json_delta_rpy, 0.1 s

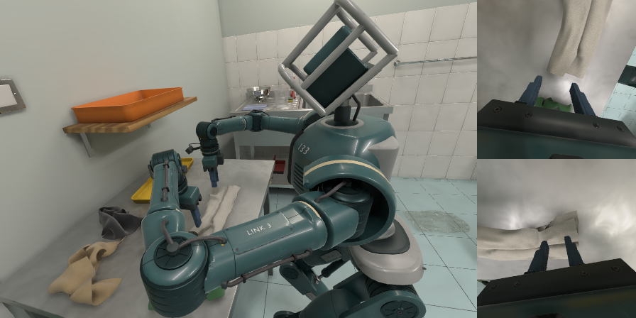R 453 -84 891, 0 1 -100, 22 -98 -1, 32. L 447 156 898, -1 -12 -99, -100 1 0, 55. Base. Camera 121 606 1330, 28 -86 -42, -96 -26 -10

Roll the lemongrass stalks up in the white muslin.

{"right": {"position": {"x": -0.9, "y": 0.8, "z": -0.9}, "rotation": {"roll": -0.1, "pitch": -0.2, "yaw": -2.4}}, "left": {"position": {"x": 0.3, "y": -1.6, "z": -0.2}, "rotation": {"roll": 1.5, "pitch": 0.2, "yaw": 0.1}}}
